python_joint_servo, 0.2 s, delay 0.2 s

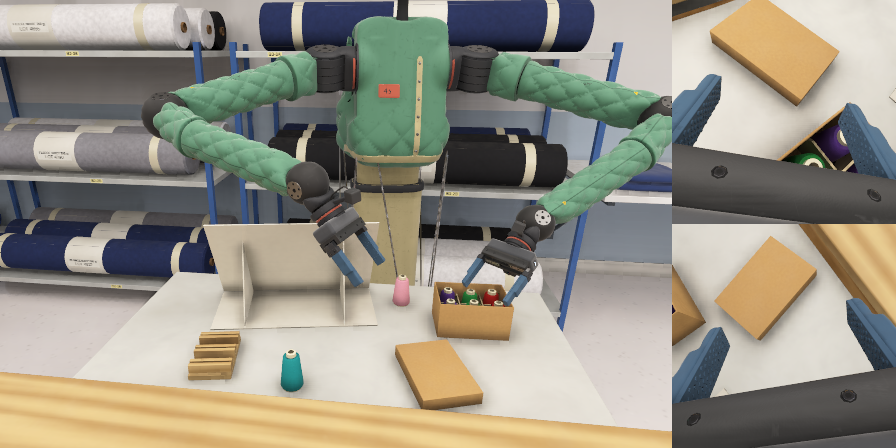R joints 73 53 -89 106 -97 40 -10, 809 -156 247, 33 57 -75, 87 -49 0, 96. L joints 74 54 -108 114 22 -17 -128, 724 122 150, 50 -65 -58, -79 -61 0, 97. Torso joints 849. Base. Camera 1627 -235 653, -93 2 -36, 2 100 0
right.servo_j([1.282, 0.924, -1.557, 1.847, -1.690, 0.690, -0.174])
right.gripper.move(0.096)
left.servo_j([1.287, 0.937, -1.887, 1.989, 0.386, -0.297, -2.238])
left.gripper.move(0.097)
torso.move(0.849)
base.move(0.000, 0.000, 0.000)

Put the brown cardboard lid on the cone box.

right.servo_j([1.241, 0.804, -1.569, 1.679, -1.507, 0.806, -0.566])
left.servo_j([1.586, 0.725, -2.267, 1.768, 0.534, 0.104, -2.316])
